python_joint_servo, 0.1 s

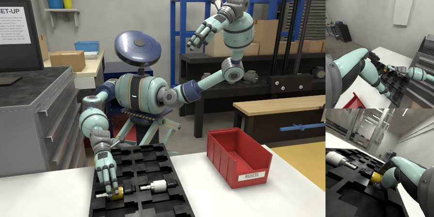R joints 91 -22 -97 39 -105 19 -149, 643 346 39, 24 46 -85, 61 61 50, 32, tips 21 33 126, 23 80 129, 2 80 130, -9 32 71. L joints 25 120 29 72 134 -98 30, 294 463 486, 18 -53 -83, -98 -19 -9, 96, tips 15 12 123, 23 -106 124, 6 -106 125, -10 -40 66. Torso joints 128. Camera 1062 827 558, -78 -52 -35, -55 83 -1
right.servo_j([1.581, -0.376, -1.694, 0.676, -1.836, 0.337, -2.601])
right.gripper.move(0.032)
right.move_thumb(0.021, 0.033, 0.126)
right.move_index(0.023, 0.080, 0.129)
right.move_middle(0.002, 0.080, 0.130)
right.move_ring(-0.009, 0.032, 0.071)
left.servo_j([0.436, 2.092, 0.506, 1.258, 2.336, -1.708, 0.526])
left.gripper.move(0.096)
left.move_thumb(0.015, 0.012, 0.123)
left.move_index(0.023, -0.106, 0.124)
left.move_middle(0.006, -0.106, 0.125)
left.move_ring(-0.010, -0.040, 0.066)
torso.move(0.128)

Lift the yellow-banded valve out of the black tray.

right.servo_j([1.576, -0.380, -1.696, 0.668, -1.832, 0.338, -2.607])
right.gripper.move(0.017)
right.move_thumb(0.022, 0.046, 0.122)
right.move_index(0.022, 0.066, 0.128)
right.move_middle(0.003, 0.070, 0.129)
left.servo_j([0.434, 2.092, 0.506, 1.256, 2.336, -1.708, 0.525])
left.move_middle(0.005, -0.106, 0.125)
